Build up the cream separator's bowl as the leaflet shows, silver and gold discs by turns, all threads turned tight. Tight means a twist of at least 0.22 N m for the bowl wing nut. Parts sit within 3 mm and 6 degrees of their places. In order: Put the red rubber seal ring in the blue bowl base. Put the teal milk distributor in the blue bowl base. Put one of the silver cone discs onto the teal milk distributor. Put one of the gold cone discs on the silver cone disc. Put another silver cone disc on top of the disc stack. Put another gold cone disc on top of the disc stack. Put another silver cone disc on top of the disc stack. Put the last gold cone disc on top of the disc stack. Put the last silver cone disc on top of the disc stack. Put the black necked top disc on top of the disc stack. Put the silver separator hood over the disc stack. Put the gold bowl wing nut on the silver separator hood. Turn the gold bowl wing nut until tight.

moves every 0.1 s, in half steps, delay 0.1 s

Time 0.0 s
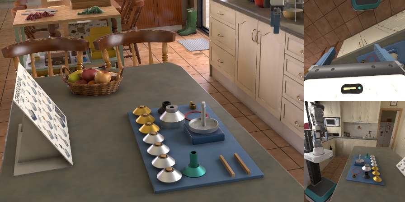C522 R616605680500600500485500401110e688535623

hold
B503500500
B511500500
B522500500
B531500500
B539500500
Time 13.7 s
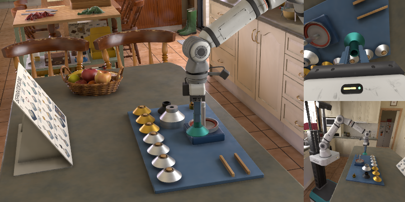C522 R530647580500600500493500400024e612550603

R522444595
R522444595
R523452597
R524464598
R520486583
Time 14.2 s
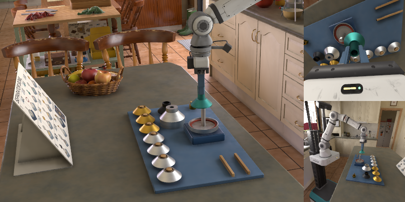C522 R536635605500600500493500400024e623543614

R512512554
R504524524
R500514506
R501502502
hold
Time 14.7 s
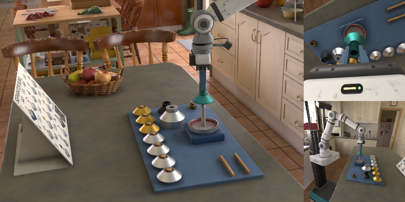C522 R538638613501600500493500400024e623543616

hold
R499512498
R499524498
R502528499
R500524500
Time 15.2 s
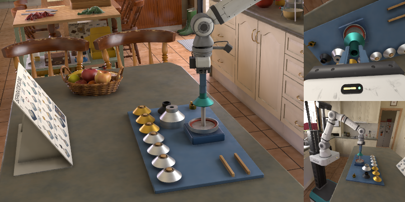C522 R538642612501600500493500400024e622543616

R502518499
R500512500
R500506500
hold
hold
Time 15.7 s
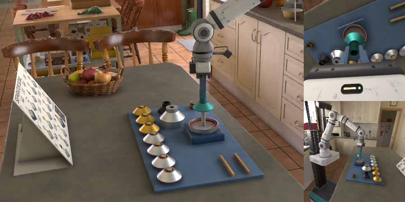C522 R538645613501600500493500400024e621544616

hold
R500520500
R500544500
R500566500
R500570500
R503558501
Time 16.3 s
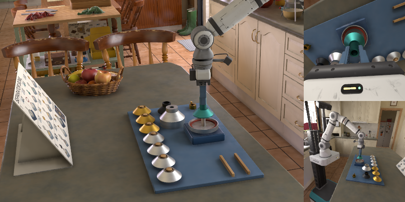C522 R538655612501600500493500400024e615547616

R502540499500500500518
R500518500
R500506500
hold
hold
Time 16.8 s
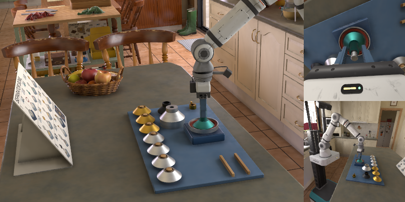C522 R538662613501600500493500400042e612548616

hold
R496478500500504500500
R484458498500510500540
R450454490500518500540
R417470483500526500540
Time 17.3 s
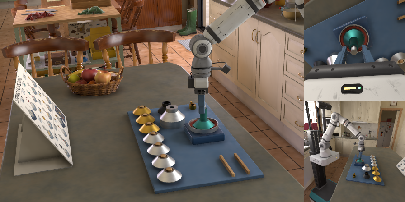C522 R534656612500600500486500401047e612549615

R394494479500528500540
R390514481500526500532
R393526482500524500500
R395536481501524502500
R401548481501526502500
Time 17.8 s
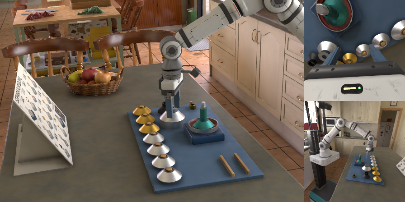C522 R506659607501600500464501407088e592566612

R415558484501524502500
R443558489499518503500
R472550495499510503500
R491526499
R498510501500502500500
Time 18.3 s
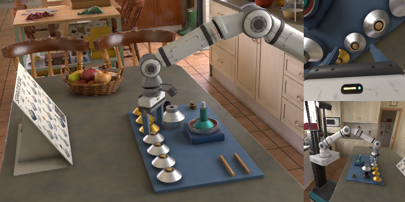C522 R493672605501600500451500413088e580581611

hold
hold
R500520500
R498540501
R497548499
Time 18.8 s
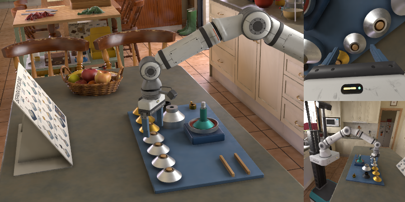C522 R493676605501600500451501413088e579583611

R499538498
R502522499
hold
hold
R500498500500500500460
